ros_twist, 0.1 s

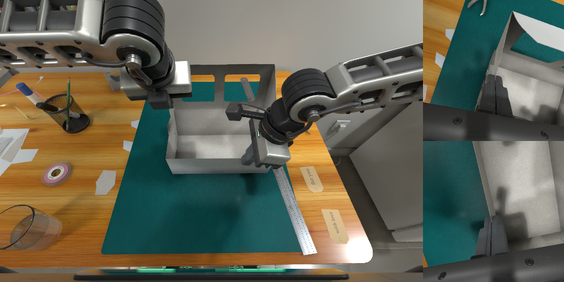R 328 -86 836, 4 26 -97, 100 0 4, 0. L 419 96 935, 43 6 -90, 11 -99 -2, 0. Base. Head 0 54. Camera 113 0 1215, 58 0 -81, 0 -100 0

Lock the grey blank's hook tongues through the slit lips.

right_twist: {linear: {x: 0.010, y: -0.004, z: -0.001}, angular: {x: 0.01, y: 0.16, z: 0.01}}
right_gripper: {position: 0.000}
left_twist: {linear: {x: -0.001, y: 0.001, z: 0.026}, angular: {x: 0.00, y: 0.36, z: -0.03}}
left_gripper: {position: 0.000}
cmd_vel: {linear: {x: 0.000, y: 0.000}, angular: {z: 0.00}}
head: {pan: 0.00, tilt: 0.00}
